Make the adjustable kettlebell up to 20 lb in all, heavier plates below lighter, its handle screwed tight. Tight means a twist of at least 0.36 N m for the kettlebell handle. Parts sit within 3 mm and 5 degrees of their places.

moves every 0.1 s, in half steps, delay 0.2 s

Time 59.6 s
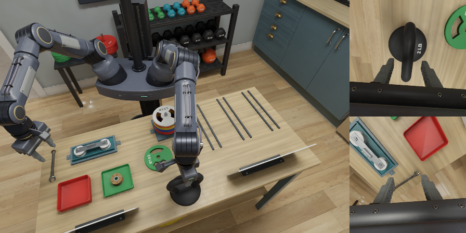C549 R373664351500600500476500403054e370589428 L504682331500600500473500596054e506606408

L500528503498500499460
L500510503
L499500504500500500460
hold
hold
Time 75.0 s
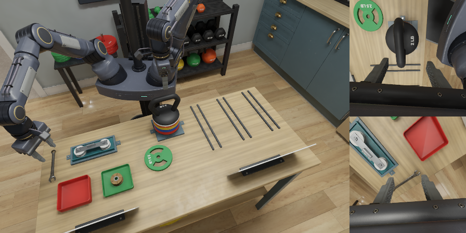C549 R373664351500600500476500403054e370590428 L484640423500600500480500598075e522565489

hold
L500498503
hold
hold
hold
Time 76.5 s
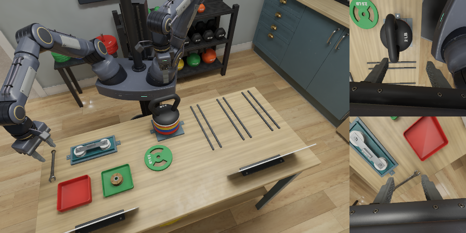C549 R373664351500600500476500403054e370590428 L485638428500600500480500598075e525567494

done
